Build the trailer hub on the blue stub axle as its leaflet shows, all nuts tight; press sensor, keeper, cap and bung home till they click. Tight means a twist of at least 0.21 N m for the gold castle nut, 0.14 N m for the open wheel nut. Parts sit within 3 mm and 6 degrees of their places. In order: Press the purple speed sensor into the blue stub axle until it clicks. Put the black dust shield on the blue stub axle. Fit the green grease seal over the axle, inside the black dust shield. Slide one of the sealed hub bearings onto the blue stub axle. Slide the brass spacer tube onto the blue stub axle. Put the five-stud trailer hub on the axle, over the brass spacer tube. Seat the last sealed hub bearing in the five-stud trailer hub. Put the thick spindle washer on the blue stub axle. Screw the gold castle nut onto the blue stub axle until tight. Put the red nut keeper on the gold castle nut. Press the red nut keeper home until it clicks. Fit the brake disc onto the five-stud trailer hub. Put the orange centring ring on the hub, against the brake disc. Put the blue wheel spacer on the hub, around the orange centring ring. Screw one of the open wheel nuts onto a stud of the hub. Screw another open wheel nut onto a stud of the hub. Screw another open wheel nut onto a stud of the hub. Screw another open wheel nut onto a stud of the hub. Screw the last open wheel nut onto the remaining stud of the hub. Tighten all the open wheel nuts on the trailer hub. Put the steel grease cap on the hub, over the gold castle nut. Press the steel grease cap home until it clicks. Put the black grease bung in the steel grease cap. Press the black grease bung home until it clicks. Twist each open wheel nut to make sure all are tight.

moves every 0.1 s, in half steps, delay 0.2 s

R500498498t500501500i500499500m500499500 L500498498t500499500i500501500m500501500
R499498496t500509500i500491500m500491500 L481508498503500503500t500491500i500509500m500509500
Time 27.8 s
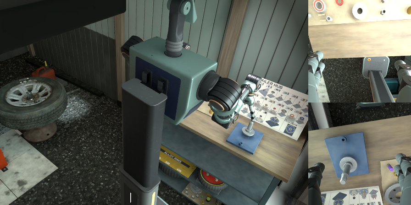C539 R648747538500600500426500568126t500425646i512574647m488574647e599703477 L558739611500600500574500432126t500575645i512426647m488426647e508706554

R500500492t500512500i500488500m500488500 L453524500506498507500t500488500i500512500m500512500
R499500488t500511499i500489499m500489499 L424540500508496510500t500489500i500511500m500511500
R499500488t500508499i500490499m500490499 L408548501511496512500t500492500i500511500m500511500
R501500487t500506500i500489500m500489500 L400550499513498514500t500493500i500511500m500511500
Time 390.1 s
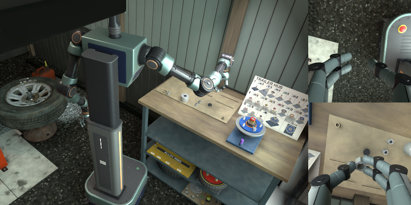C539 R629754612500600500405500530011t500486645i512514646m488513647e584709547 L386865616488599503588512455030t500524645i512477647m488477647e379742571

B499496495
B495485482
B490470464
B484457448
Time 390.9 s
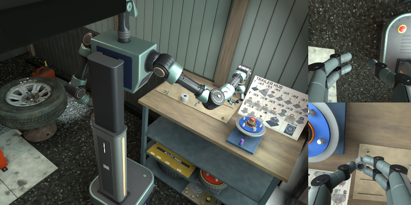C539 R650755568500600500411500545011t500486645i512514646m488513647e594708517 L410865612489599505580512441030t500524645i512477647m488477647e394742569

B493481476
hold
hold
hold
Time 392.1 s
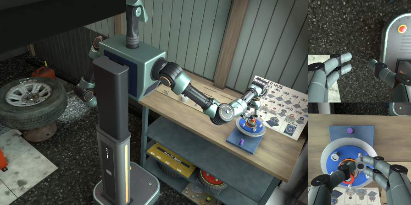C539 R659754539500600501416500554011t500486645i512514646m488513647e599709488 L426865607489599506573512433030t500524645i512477647m488477647e407742565

R501528504500460500500
R499534506500454500500
R499528506500458498500
R499518504500474498500
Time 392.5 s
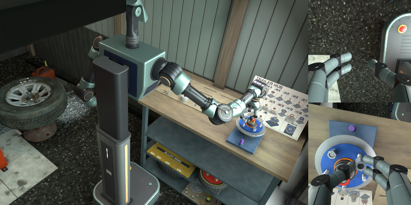C539 R660758539500600500408499538011t500486645i512514646m488513647e598711490 L426865607489599506573512433030t500524645i512477647m488477647e407742565

hold
hold
R496496499500500500500
R496498499
R497504497502500502500
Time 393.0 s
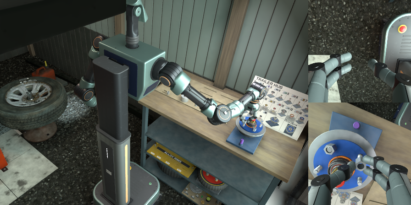C539 R660762540500600500403500524011t500486645i512514646m488513647e597713492 L426865607489599506573512433030t500524645i512477647m488477647e407742565

R499514496507500503500
R499522496
R500524498
R498514498
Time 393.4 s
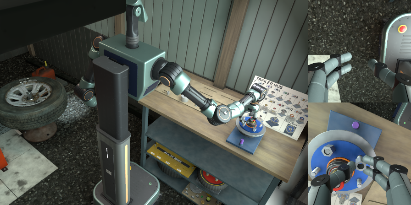C539 R660764540499600503403498523011t500486645i512514646m488513647e597713491 L426865607489599506573512433030t500524645i512477647m488477647e407742565

R496504499
Rm500494498
Ri500495499
R498498498500504502500t500509497i500493498m500492497
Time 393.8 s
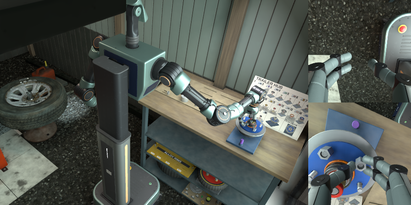C539 R660767540499600503403498523010t500486645i512513646m488513647e596714491 L426865608489599506573512433030t500524645i512477647m488477647e407742565

R498498498500528508500t500510496
R499498496499556515500i500493498m500491497
R499498496500582510500
R497496495499600504500t500510496i500492497m500491496
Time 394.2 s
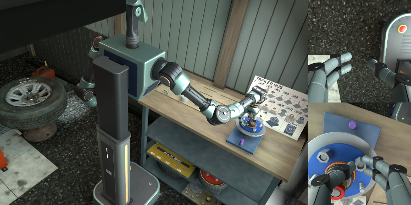C539 R660767540495600504407494536010t500486645i512513646m488513647e597714492 L426865607489599506573512433030t500524645i512477647m488477647e407742565

R495496495500608500500
R493498495500608500500
R493496495500610500500
R493496497500610500500
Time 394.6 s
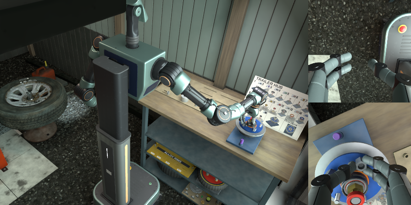C539 R660767539496600507453492588009t500487645i512513646m488513647e597713490 L426865607489599506573512433030t500524645i512477647m488477647e407742565

R493496497500610500500
R494496499500612500500
R494498499500608500500
R494496499500610500500
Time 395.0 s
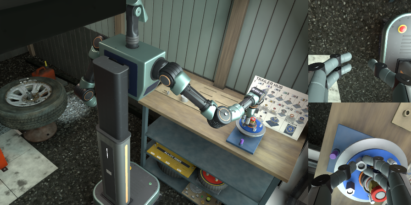C539 R659767539502600508530492595009t500487645i512513646m488513647e596711485 L426865607489599506573512433030t500524645i512477647m488477647e407742565

R494496501500610500500
R494498501500610498500
R496498501500614498500
R497496503500620500500t500507498m500491497
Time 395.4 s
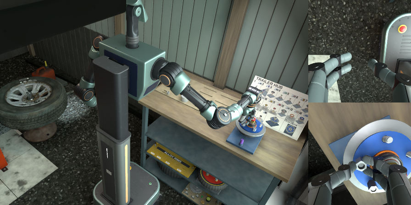C539 R659767539507600504588492546009t500487645i512513646m488513647e595712484 L426865608489599506573512433030t500524645i512477647m488477647e407742565

R498496502500620500500t500508497i500491496m500490496
R498498502500620500500
R498498502500622498500t500509496
R500496500500620498500m500491497
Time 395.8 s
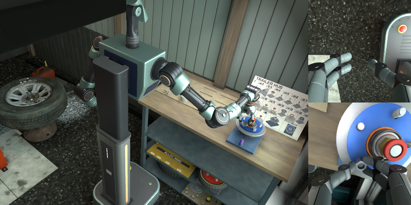C539 R659767540508600497593492463009t500486645i512513646m488512646e595715489 L426865608489599506573512433030t500524645i512477647m488477647e407742565

R500496500500622500500t500506498i500494498m500494498
R500498500500622500500t500507498m500493498
R500498500500620498500t500509497i500493497m500493497
R502498498500622498500t500507498i500494498m500494498
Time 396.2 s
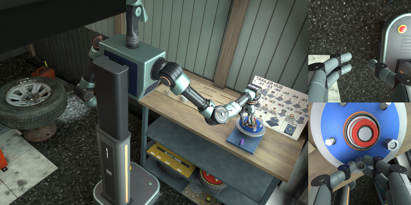C539 R659767541502600492532492406010t500486645i512513646m488512647e595718495 L426865608489599506573512433030t500524645i512477647m488477647e407742565

R502498498500614500500
R500498498498578500500
R498498498498532500500t500508497
hold
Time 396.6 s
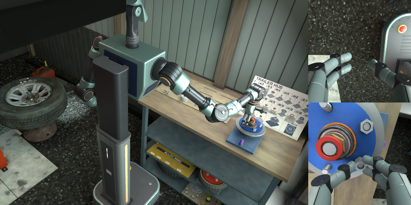C539 R660767540496600493452492413010t500486646i512513646m488512647e597717500 L426865607490599506573512433030t500524645i512477647m488477647e407742565

hold
R496496499t500506498i500495498
R496494499500494500500t500502499i500498499m500498499
R494488499500476500500t500499500i500501500m500501500
R494484499500454500500t500498500i500502500m500502500
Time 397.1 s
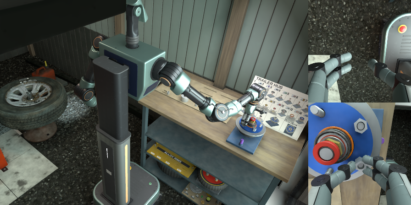C539 R660767540495600492446491416010t500486646i512513646m488512647e597717500 L426865607489599506573512433030t500524645i512477647m488477647e407742565

R494484499500426500500t500497500i500503500m500504500
R496488501500402500500t500497500i500504500m500504500
R496496501502394500500t500496499i500504500m500505500
R494498499502390500500t500498500
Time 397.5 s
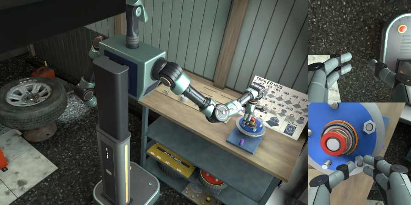C539 R659765540498600491476491403015t500482646i512515646m488514647e597717499 L426865607489599506573512433030t500524645i512477647m488477647e407742565

R493498497500390500500t500499500
R495496497500392500500i500501500
R495498497500392500500
R495496497502390500500
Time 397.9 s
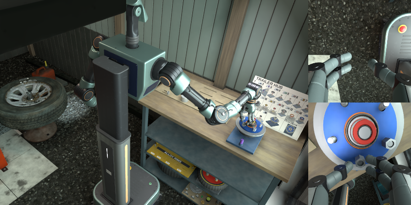C539 R659765540505600492551491415022t500479646i512519646m488519647e596717494 L426865607489599506573512433030t500524645i512477647m488477647e407742565

R495498497502388500500
R497498495500388500500
R499498494500388500500
R499496496500392500500
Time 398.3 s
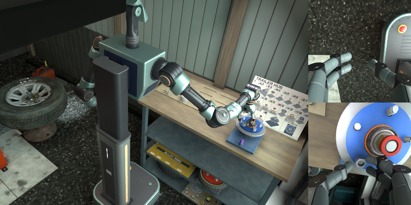C539 R658765540509600498597491476023t500479646i512519646m488519647e595714488 L426865607489599506573512433030t500524645i512477647m488477647e407742565

R499496496500392500500
R499498496500390500500
R501498496500390500500
R502498498500392500500
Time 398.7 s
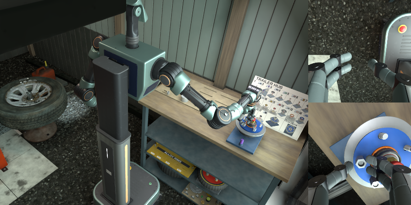C539 R658765539507600505584491553023t500479646i512519646m488519647e595710483 L426865607489599506573512433030t500524645i512477647m488477647e407742565

R502498500500390500500
R500498500500388500500
R500498500500388500500
R502496502500396500500
